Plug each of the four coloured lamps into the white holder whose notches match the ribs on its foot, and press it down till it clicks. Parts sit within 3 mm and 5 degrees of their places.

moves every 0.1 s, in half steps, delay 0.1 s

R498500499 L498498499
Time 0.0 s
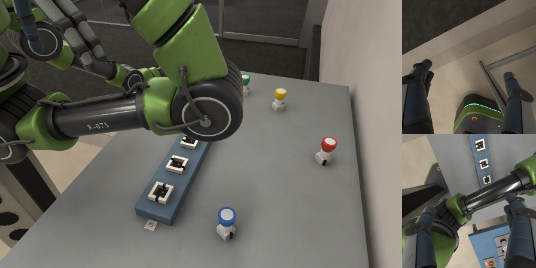C542 R446542346510599503585493448126t500425646i512574647m488574647e503556329 L492706546506600505565500424126t500575645i512426647m488426647e419638494

R498496499 L498494499
R498488499e502494506 L498488499e502486501
R498476499e501482504 L500476500e502474501
R498464499e501468504 L500462500e503458503
R498452499e501456504 L500450500e502450501
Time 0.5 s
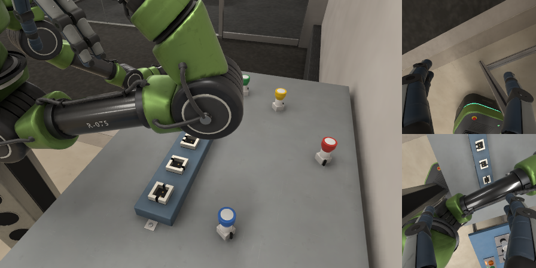C542 R446541346510599503585493448126t500425646i512574647m488574647e503554330 L492705546506600505565500424126t500575645i512426647m488426647e419636494

R498440499e499446504 L498438499e500448500
R498438499e499444504 L498436499e500446500
R498438499e499444504 L498436499e500446500
R498446499e501450504 L498444499e502444501
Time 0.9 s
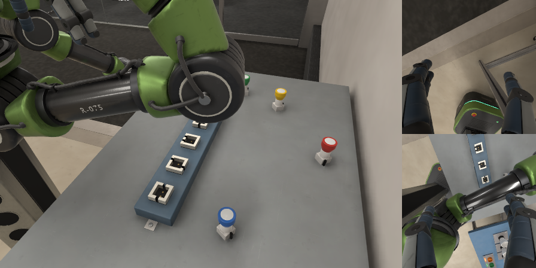C542 R446532346510599503585493448126t500425646i512574647m488574647e503545330 L492695546506600505565500424126t500575645i512426647m488426647e419629494

R498446499e501450504 L499444498e502442501
R498446499e501450504 L499444498e502442501
R498444499e501448504 L500442500e502442501
R498446499e501450504 L498444501e502444501
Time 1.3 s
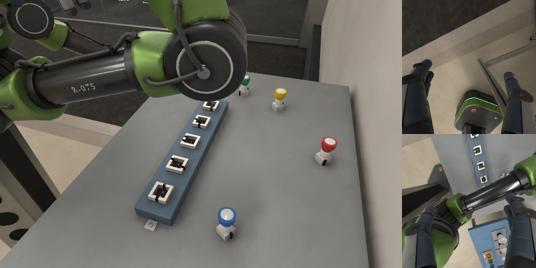C542 R446523346510599503585493448126t500425646i512574647m488574647e503536330 L492686546506600505565500424126t500575645i512426647m488426647e419620494

R498448499e501452504 L498446501e502444501
R498450499e501454504 L498448499e502444501
R498448499e501452504 L499446498e502442501
R498446499e501450504 L499444498e502442501
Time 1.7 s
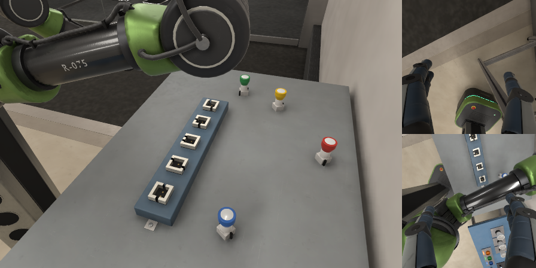C542 R446514346510599503585493448126t500425646i512574647m488574647e503527330 L492677546506600505565500424126t500575645i512426647m488426647e419611494

R498444499e501450504 L499444498e502442501
R498444499e501450504 L498444499e502442501
R498444499e501448504 L498444499e502442501
R498444499e501450504 L498444499e502442501
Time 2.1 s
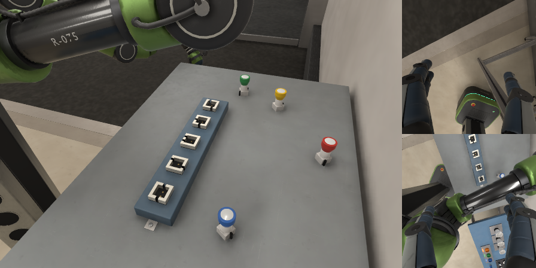C542 R446506346510599503585493448126t500425646i512574647m488574647e503519330 L492670546506600505565500424126t500575645i512426647m488426647e419602494

R498446499e501452504 L498444499e502442501
R498446499e501450504 L498444499e503442503
R497448497e501452504 L498446499e503440503
R497452497e504456505 L498450501e503438503
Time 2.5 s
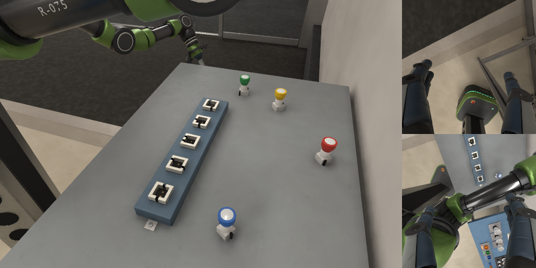C542 R446496347510599503585493448126t500425646i512574647m488574647e503509330 L492660546506600505565500424126t500575645i512426647m488426647e419594494

R498462499e504466505 L500460500e506442505
R498476499 L499474498e505460503
L499486498
hold
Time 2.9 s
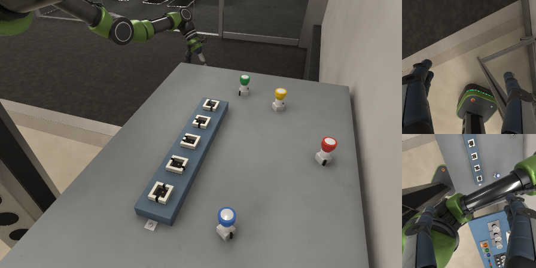C542 R446489346510599503585493448126t500425646i512574647m488574647e503503329 L492653546506600505565500424126t500575645i512426647m488426647e419585494

L498496499
hold
hold
L498484499502502499500t500492500i500508500m500508500
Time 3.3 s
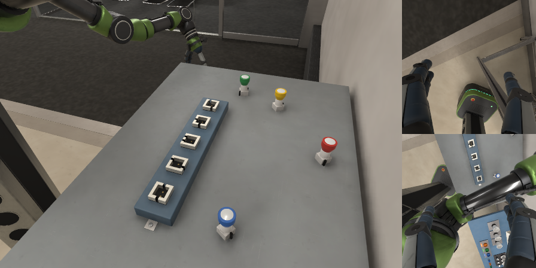C542 R446489346510599503585493448126t500425646i512574647m488574647e503502330 L492653546506600505565500424126t500575645i512426647m488426647e419584494

L498470499501504498500t500488500i500512500m500512500
L498440499505506494500t500489500i500511500m500511500
L498414499506510492500t500489500i500511500m500511500
L498388494507514490500t500489500i500511500m500511500
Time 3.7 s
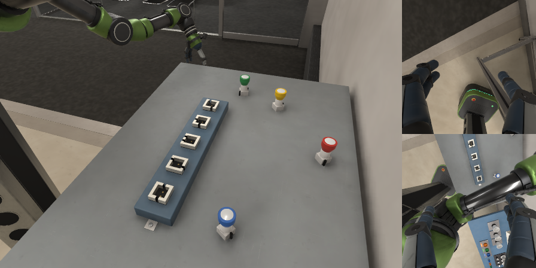C542 R446489346510599503585493448126t500425646i512574647m488574647e503502330 L492649546507600506564500423110t500564646i512437647m488437647e418585493

L499374488509518487500t500489500i500511500m500511500
L503368474510522485500t500489500i500511500m500511500
L509374458511524482500t500498500i500502500m500502500
L516388433511526482500t500487500i500510500m500510500
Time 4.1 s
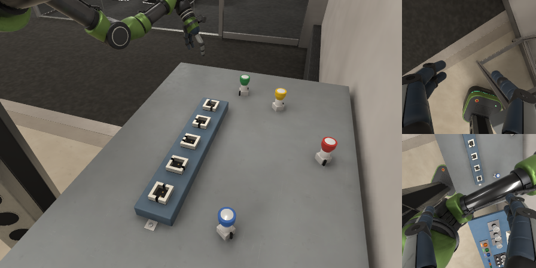C542 R446489346510599503585492448126t500425646i512574647m488574647e503502330 L493627544517598511555500416081t500550646i512452647m488452647e416588491

L524404412511528480500t500496500i500504500m500504500
L529426392509528481500
L535444382508528479500
L536462373508530477500
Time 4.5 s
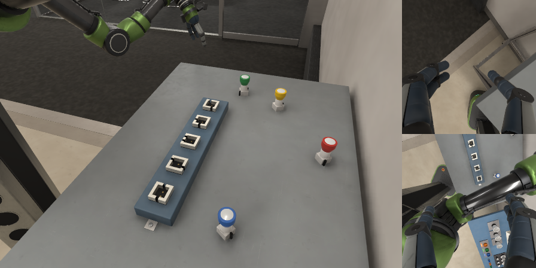C542 R446489346510599503585493448126t500425646i512574647m488574647e503502330 L497612530529595514541500409072t500545646i512456647m488456647e416592485

R498498499 L537472370507530475500
L537478370507530475500
L537480370505530476500
L537480370503530476500
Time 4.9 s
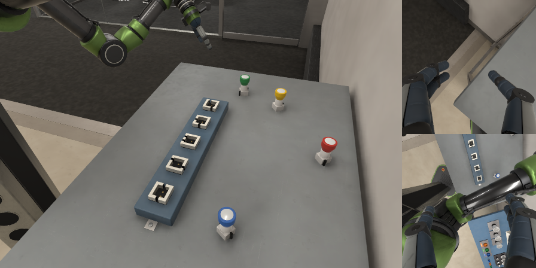C542 R446489346510599503585493448126t500425646i512574647m488574647e503502330 L504607509544589512525501403072t500545646i512456647m488456647e414598476

L537480370503530474500
L537480370501530475500
L536482371501528475500
L537480370499528475500
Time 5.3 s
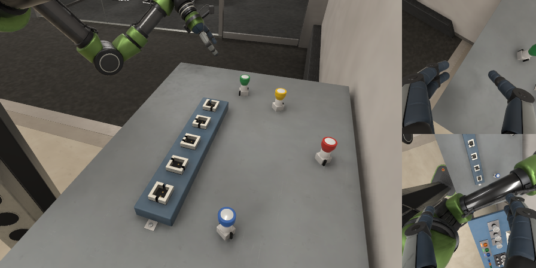C542 R446489346510599503585493448126t500425646i512574647m488574647e503502330 L511604487558582505509500400072t500545646i512456647m488456647e413602467

L537482370500526477500
L540482372500526477500
L541486374498524480500
L543494383497520482500
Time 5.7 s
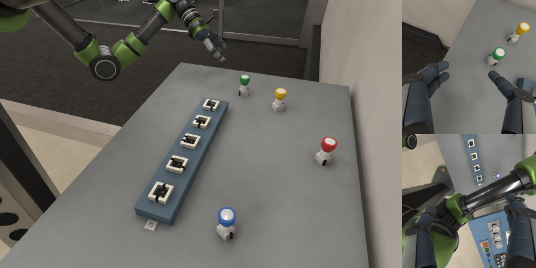C542 R446489346510599503585493448126t500425646i512574647m488574647e503502330 L519601466568573496494501400072t500545646i512456647m488456647e412603460

L543502398497516484500
L537512427497512488500
L529516456498508492500
L515514481
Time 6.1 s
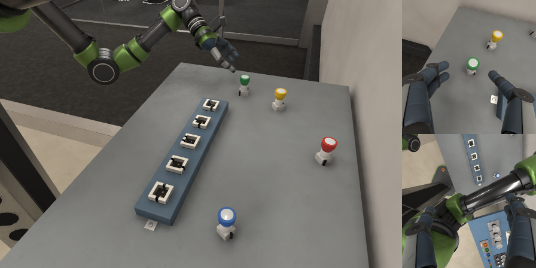C542 R446489346510599503585493448126t500425646i512574647m488574647e503502330 L526601450573568489485500401072t500545646i512456647m488456647e414604455

L507506494499502498500
hold
hold
hold
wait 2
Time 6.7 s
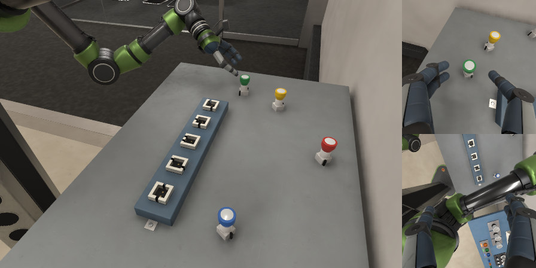C542 R446489346510599503585493448126t500425646i512574647m488574647e503502330 L528603448573567488484500401072t500545646i512456647m488456647e414603454

L496498501
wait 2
L500504500t500496500i500505500m500505500
L506510498
L515524496t500496500
L523536493499502498500t500496500i500505500m500505500
L529546494t500495500i500505500m500505500
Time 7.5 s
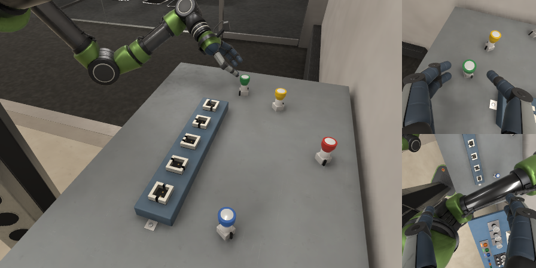C542 R446489346510599503585493448126t500425646i512574647m488574647e503502330 L529604448573567488484500401065t500542646i512460647m488460647e414603454

L531546493t500495500i500505500m500505500
L526538495t500495500i500505500m500505500
L518526497t500495500i500505500m500505500
L510514499t500495500i500506500m500506500
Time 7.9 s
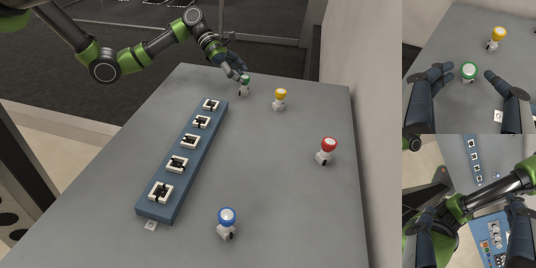C542 R446489346510599503585493448126t500425646i512574647m488574647e503502330 L533611447573567487483500401055t500537646i512465647m488465647e416603454

Lt500494500i500506500m500506500
Lt500494500i500506500m500506500
Lt500494500i500506500m500506500
Lt500494500i500506500m500506500
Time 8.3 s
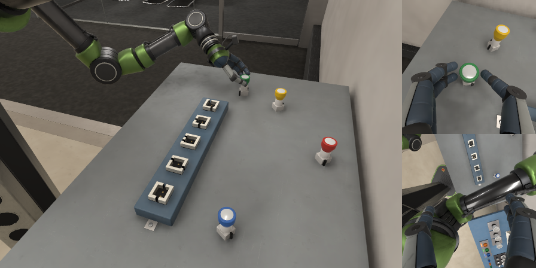C542 R446489346510599503585493448126t500425646i512574647m488574647e503502330 L535614447574567487483500401040t500530646i512472647m488472647e417602454

Lt500494500i500506500m500506500
Lt500494500i500506500m500506500
Lt500498499i500502499m500502499
Lt500486494i500510496m500510496
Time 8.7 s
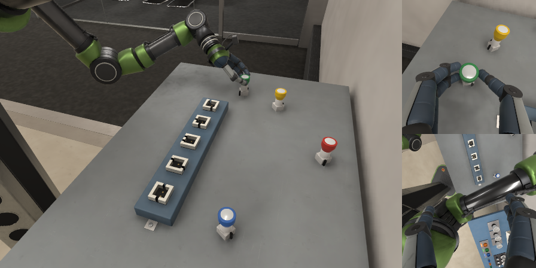C542 R446489346510599503585493448126t500425646i512574647m488574647e503502330 L535614447574567487483500401030t500524646i512477647m488478647e417602454

Lt500474488i500519492m500519492
Lt500467483i500526489m500526489
Lt500469485
hold
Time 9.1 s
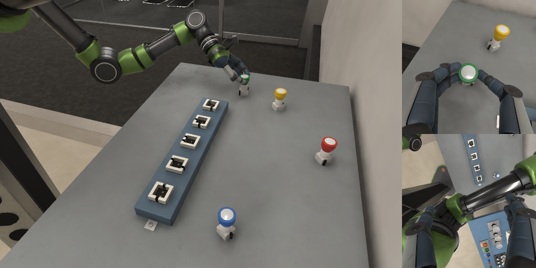C542 R446489346510599503585493448126t500425646i512574647m488574647e503502330 L535614447574567487483500401026t500521644i512478646m488478646e417602454

Lt500471486
L496492499500498500500
L495480497
L488466487500488500500
L473452470501472502500
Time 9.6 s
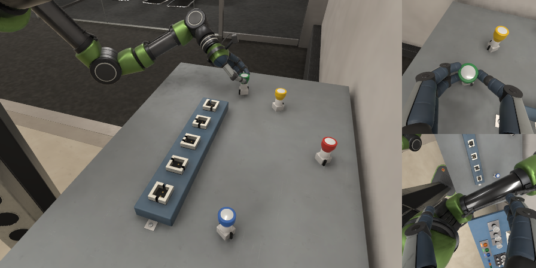C542 R446489346510599503585493448126t500425646i512574647m488574647e503502330 L535612446574567488484500401026t500521644i512478646m488478646e416602453

L458448454502456501500
L445450441502444501500
L441456434501436502500
L441462434500432500500
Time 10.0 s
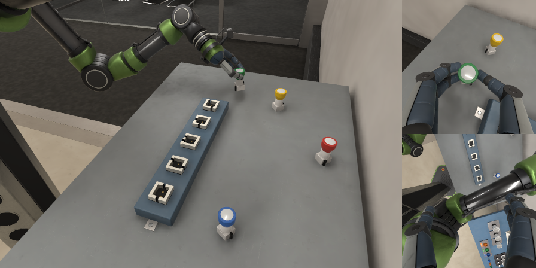C542 R446489346510599503585493448126t500425646i512574647m488574647e503502330 L530606441573568504504501400025t500521644i512478646m488479646e411606448

L442468436500432500500
L442472436500432500500
L444474435500432500500
L441476434500432500500
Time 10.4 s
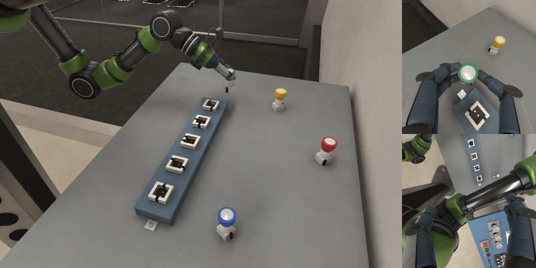C542 R446489346510599503585493448126t500425646i512574647m488574647e503502330 L520600429564569534545502411025t500521644i512478646m488479646e405608439

L439482432500434500500
L438490430498438499500
L448500442498448499500
L464514461500462500500
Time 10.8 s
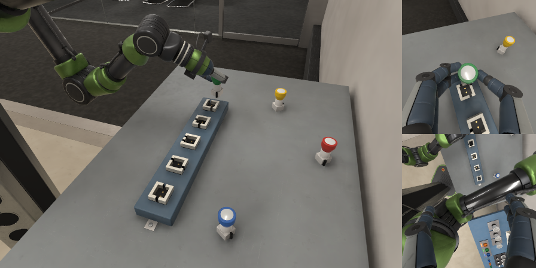C542 R446489346510599503585493448126t500425646i512574647m488574647e503502330 L510598418548569554574502433025t500521644i512478646m488479646e405607430

L480518481500476500500
hold
hold
L496500501500498500500
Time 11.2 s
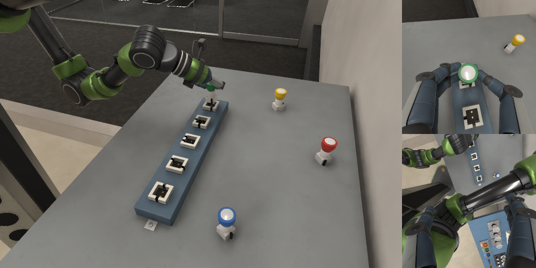C542 R446489346510599503585493448126t500425646i512574647m488574647e503502330 L507600414540569560583501444025t500521644i512478646m488479646e405606426

hold
Lt500472487i500527489m500526489
hold
L499500502498498501500
L499500502496496501500
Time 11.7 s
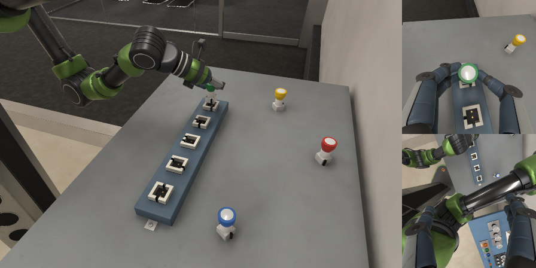C542 R446489346510599503585493448126t500425646i512574647m488574647e503502330 L506600414539569561583502444025t500521644i512479646m488479646e405606426

L499502504494492502500
L497504505492488502500
L497504505492488502500
L497504505492492502500
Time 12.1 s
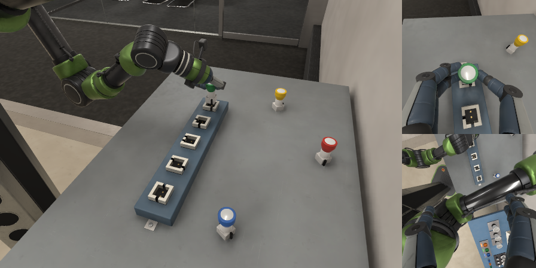C542 R446489346510599503585493448126t500425646i512574647m488574647e503502330 L507601415536571560585501448025t500521644i512479646m488479646e406606425

hold
hold
hold
L498498501
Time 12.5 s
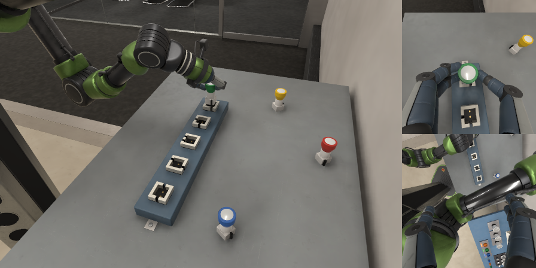C542 R446489346510599503585493448126t500425646i512574647m488574647e503502330 L507602415534573559587500451025t500521644i512479646m488479646e407605425

L498500501499498498500
L498502501
L498506501
L498510501499500498500
L498512501
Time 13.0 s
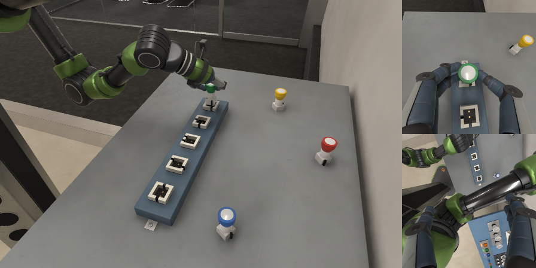C542 R446489346510599503585493448126t500425646i512574647m488574647e503502330 L507602415534573559587499451025t500521644i512479646m488479646e407605425

L496514501
L497514503
L497512503
hold
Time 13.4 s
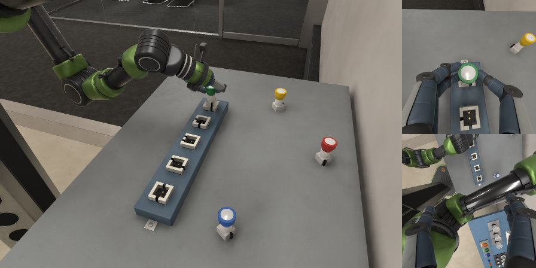C542 R446489346510599503585493448126t500425646i512574647m488574647e503502330 L507604415534573559587499451025t500521644i512479646m488479646e406606426

L498500501
hold
hold
L498506501t500473488i500527488
L498514501
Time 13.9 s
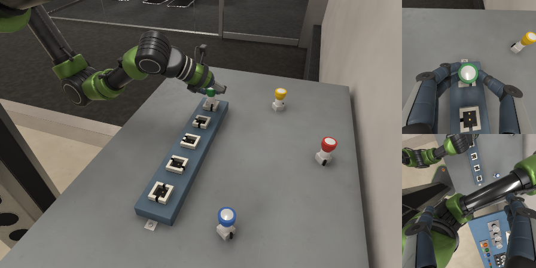C542 R446489346510599503585493448126t500425646i512574647m488574647e503502330 L507605415534573559587499451025t500521644i512479646m488479646e405606426

L496520501
L496522501
hold
Lt500470485i500525490m500524490
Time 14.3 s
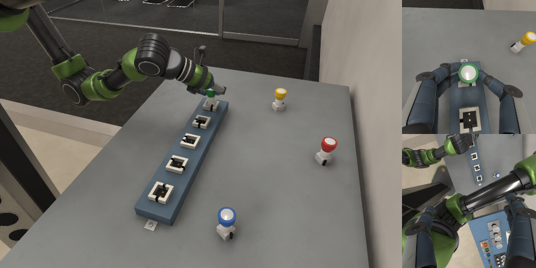C542 R445489346510599503585492448126t500425646i512574647m488574647e503502330 L507606415535573559587498451025t500521644i512479646m488479646e405606426

L498510501
L498500501
L498494501
L496490501
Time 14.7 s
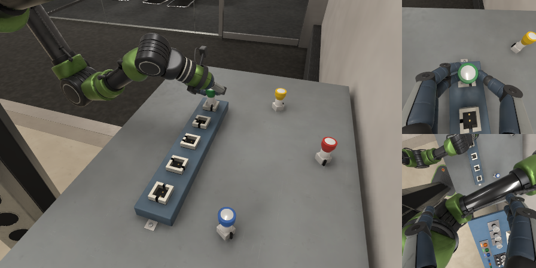C542 R446489346510599503585493448126t500425646i512574647m488574647e503503330 L507606415535573559587498451025t500520644i512479646m488479646e405606426

L496488501
hold
hold
hold
L496494501t500485494i500513496m500513496
